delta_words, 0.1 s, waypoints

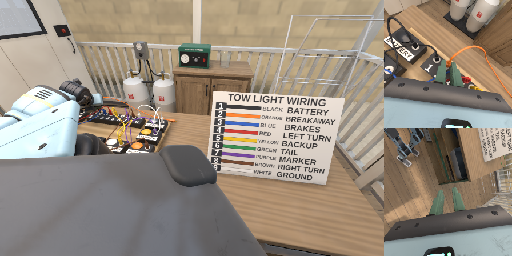R 446 247 -248, -17 81 56, 22 -52 83, 21. L -482 407 667, -20 72 66, 95 -1 30, 11. Base. Head 63 39. Camera 1359, 0 63 78, 100 0 0

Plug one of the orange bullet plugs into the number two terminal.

R left 1 away 1 cw 1 L left 5 down 4 tipnear 1 ccw 1 close 11 B500500500 E499500
